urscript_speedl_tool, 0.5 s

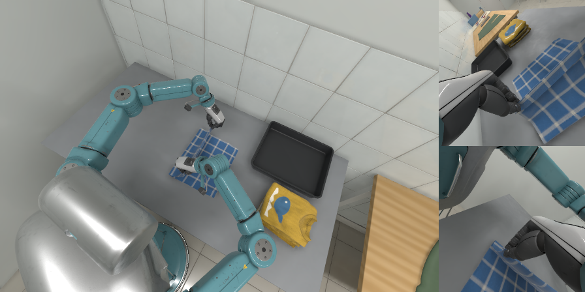R -89 792 302, -12 99 6, -89 -14 44, 0, tips 13 39 125, 17 52 126, 3 49 125. L 27 792 534, -13 99 6, -88 -14 45, 0, tips 14 -37 125, 20 -49 125, 4 -49 124. Base. Camera 1692, 6 88 47, 100 -7 0

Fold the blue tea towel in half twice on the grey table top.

speedl(in_tool([0.000, 0.000, 0.000, 0.00, 0.00, 0.00]), a=5) # right
rq_move(255) # right
set_thumb([0.000, 0.000, 0.000]) # right
set_index([0.000, 0.000, 0.000]) # right
set_middle([0.000, 0.000, 0.000]) # right
speedl(in_tool([0.000, 0.000, 0.000, 0.00, 0.00, 0.00]), a=5) # left
rq_move(255) # left
set_thumb([0.000, 0.000, 0.000]) # left
set_index([0.000, 0.000, 0.000]) # left
set_middle([0.000, 0.000, 0.000]) # left
set_base([0.040, -0.094, 0.000])
